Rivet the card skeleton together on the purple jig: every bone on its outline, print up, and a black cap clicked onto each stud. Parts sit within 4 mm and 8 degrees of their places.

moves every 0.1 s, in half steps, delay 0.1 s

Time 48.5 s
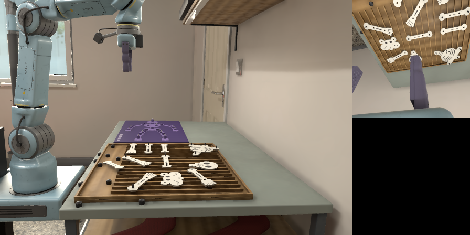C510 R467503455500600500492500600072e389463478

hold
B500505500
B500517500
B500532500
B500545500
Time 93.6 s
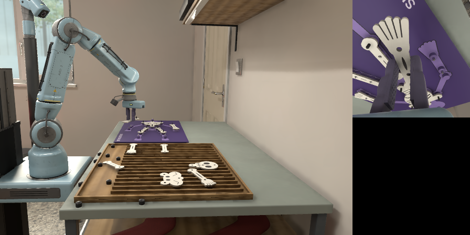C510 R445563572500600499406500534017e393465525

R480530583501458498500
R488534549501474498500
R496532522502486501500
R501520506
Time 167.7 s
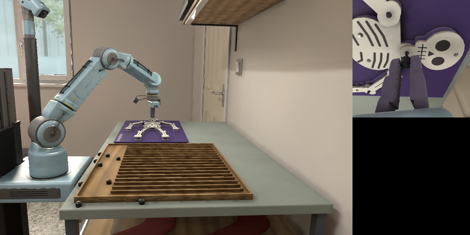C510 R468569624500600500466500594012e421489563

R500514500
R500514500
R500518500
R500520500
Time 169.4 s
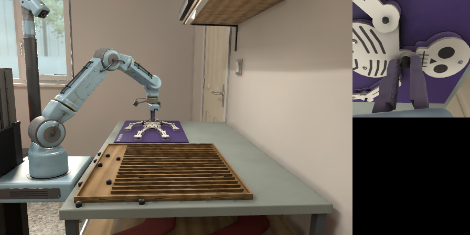C510 R468573623500600500466500594020e422490563

hold
hold
R499498502
R499496504
R499488504
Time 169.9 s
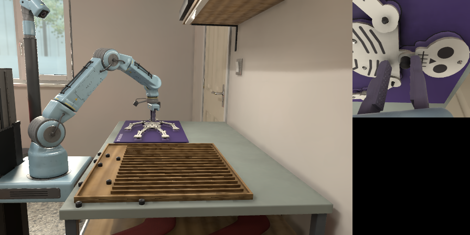C510 R468572624500600500466500594028e422490563

R500476503
R497464485
R490456457
R484462422
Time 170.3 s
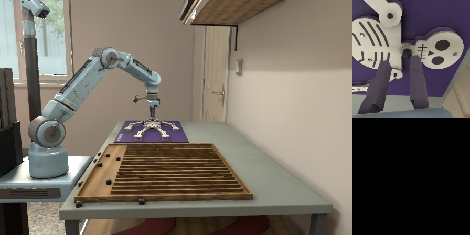C510 R468566622500600500466500594028e420489562

R478476393
R475490375
R473496371
R473500371
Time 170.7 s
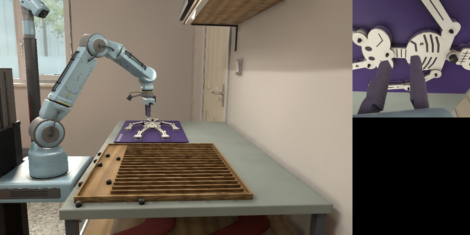C510 R463562598500600501466500594028e413477547

R473500371
R473500371
R474500372
R474500372
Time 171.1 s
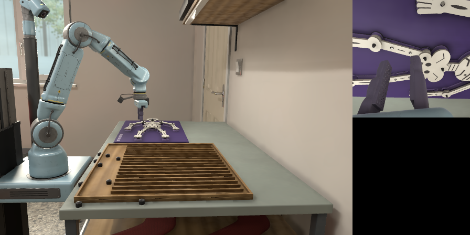C510 R457562570500600501466500594028e401468531

R474500372
R474500369
R473500371
R477500372
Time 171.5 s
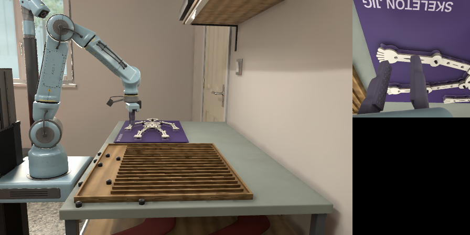C510 R452562542500600501466499594028e390464520

R483500371
R490500372
R494500370
R489500369
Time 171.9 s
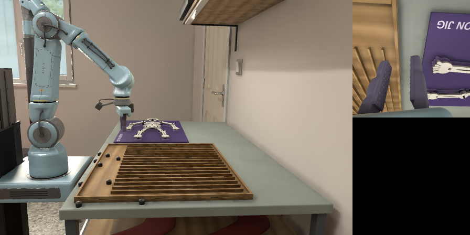C510 R448562514500600501466499594028e382463514

R481500370
R471500377
R465500388
R465506408
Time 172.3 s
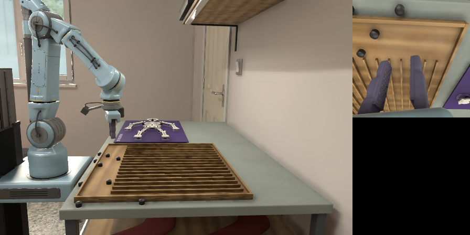C510 R443562487500600501466499594028e381463510

R473514437
R485516466
R494508488
R500502497
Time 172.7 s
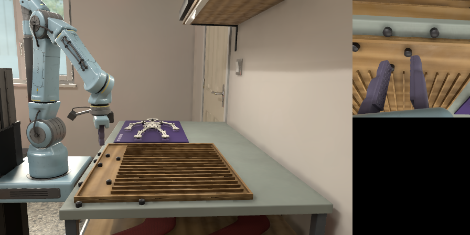C510 R438564475500600500466500594028e382463508

hold
hold
R511516506500502500497
R523532510500502500497
R524540511
